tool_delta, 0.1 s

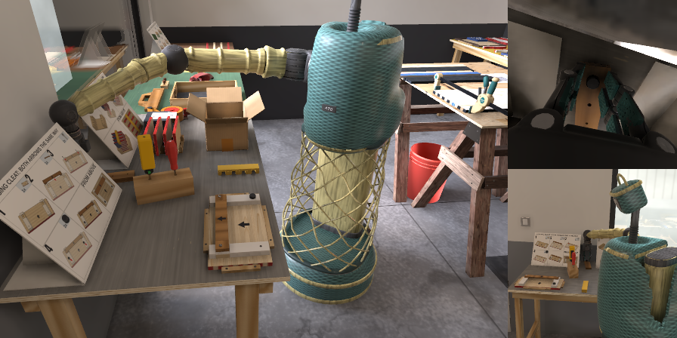R -608 655 1067, 0 100 0, -10 0 99, 34. Base. Camera 695, 0 51 86, 100 0 0

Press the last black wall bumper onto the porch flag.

R500500500501500500466
